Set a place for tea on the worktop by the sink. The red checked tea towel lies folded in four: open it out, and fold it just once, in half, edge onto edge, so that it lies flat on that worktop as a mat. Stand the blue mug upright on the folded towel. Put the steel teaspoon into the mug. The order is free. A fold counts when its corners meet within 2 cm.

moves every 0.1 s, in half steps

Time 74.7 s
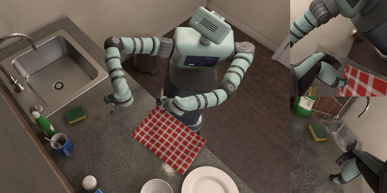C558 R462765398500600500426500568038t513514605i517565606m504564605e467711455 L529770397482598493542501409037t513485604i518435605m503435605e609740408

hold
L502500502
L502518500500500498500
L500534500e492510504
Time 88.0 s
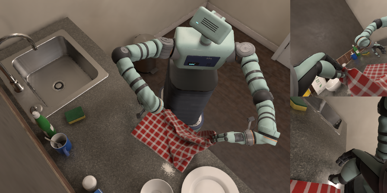C558 R506768398503600503458499591038t513514605i517565606m504564605e477710437 L584732338437576515577557530000t512468606i518456606m504457608e654742398

R568500502502518496500 L548496447516470508500
R564502502502516496500 L545496453516472508500
R558502502500514498500 L541496457514474508500
R550500504500514498500 L535496463512478506500
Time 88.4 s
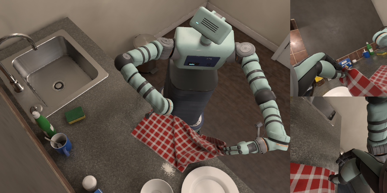C558 R519769398505600503469499595038t513514605i517565606m504564605e480714431 L593732327430571511565556552000t512468606i518456606m504457608e656740399

R542500503500512498500 L529496471510480506500
R534500503500508498500 L523498477508484506500
R528498503502506498500 L520498483506488504500
R514498504502504498500 L510496494
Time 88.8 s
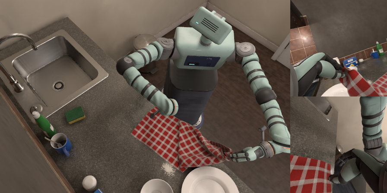C558 R526769399506600504475498597038t513514605i517565606m504564605e482717427 L598731321427568507557554562000t512468606i518456606m504457608e656738399

R504498502
hold
hold
hold
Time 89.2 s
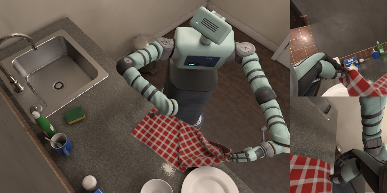C558 R526769398507600503475498597038t513514605i517565606m504564605e482718427 L598731321427568507557554561000t512468606i518456606m504457608e656738399

hold
L500498508
hold
L500496508
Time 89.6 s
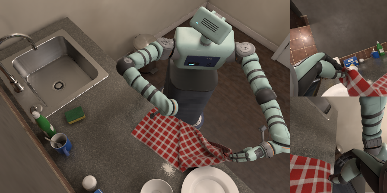C558 R526769398507600503475498597038t513514605i517565606m504564605e482718427 L598732321427568507557554561000t512468606i518456606m504457608e656739399

hold
hold
hold
hold
hold
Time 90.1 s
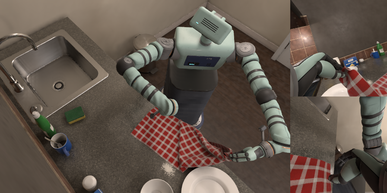C558 R526769398507600503475498597038t513514605i517565606m504564605e482718427 L598731321427568507557554561000t512468606i518456606m504457608e656739399

hold
hold
R502520502
R502540500502500502500
R502544500
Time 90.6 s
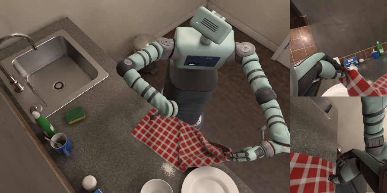C558 R526774398506600504475497597038t513514605i517565606m504564605e483720425 L598731321427568507557555561000t512468606i518456606m504457608e656739399

R502540502
R502530504
R500520504
R500508502
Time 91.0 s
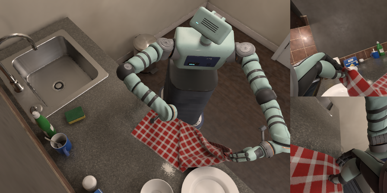C558 R526782398506600505475497597038t513514605i517565606m504564605e482725424 L598731321427568507557554561000t512468606i518456606m504457608e656739399

hold
hold
Ri501500500
Rt500503500i501496500m500497500
Rt500505500i500494500m500495500
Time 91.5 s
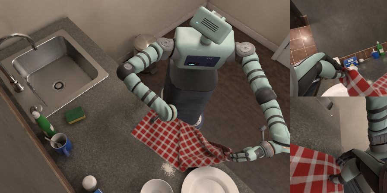C558 R526782398506600504475497597037t513514604i518565606m504564605e482725424 L598731321427568507557555561000t512468606i518456606m504457608e656739399

Rm500495500
Rt500505500i500494500m500495500
Rt500505500i500493500m500495500
Rt500505500i500493500m500495500
